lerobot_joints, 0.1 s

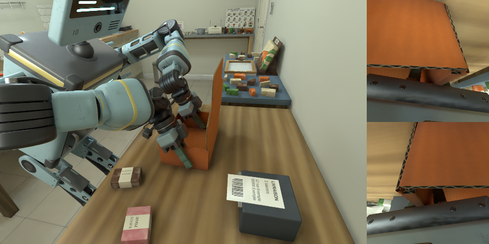R joints 149 37 -118 118 68 -73 82, 557 -188 26, 51 -14 -85, -1 99 -17, 18. L joints 149 11 -117 103 77 -72 90, 568 42 26, 51 13 -85, 3 98 17, 22. Torso joints 285. Base. Camera 660 -635 438, -21 83 -51, 97 22 -5
{"right_j1.pos": 148.9, "right_j2.pos": 36.9, "right_j3.pos": -118.2, "right_j4.pos": 118.3, "right_j5.pos": 68.3, "right_j6.pos": -73.2, "right_j7.pos": 82.3, "right_grip.pos": 16, "left_j1.pos": 148.7, "left_j2.pos": 11.1, "left_j3.pos": -116.9, "left_j4.pos": 102.9, "left_j5.pos": 76.7, "left_j6.pos": -72.1, "left_j7.pos": 89.7, "left_grip.pos": 20, "t1.pos": 284.8, "forward.pos": 0.0, "left.pos": 0.0, "turn_left.pos": 0.0}

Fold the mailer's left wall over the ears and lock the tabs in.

{"right_j1.pos": 148.9, "right_j2.pos": 36.3, "right_j3.pos": -118.6, "right_j4.pos": 118.2, "right_j5.pos": 67.9, "right_j6.pos": -73.9, "right_j7.pos": 82.4, "right_grip.pos": 36, "left_j1.pos": 149.1, "left_j2.pos": 10.9, "left_j3.pos": -117.5, "left_j4.pos": 103.0, "left_j5.pos": 76.5, "left_j6.pos": -71.4, "left_j7.pos": 90.2, "left_grip.pos": 36, "t1.pos": 284.3, "forward.pos": 0.1, "left.pos": 0.0, "turn_left.pos": 0.0}
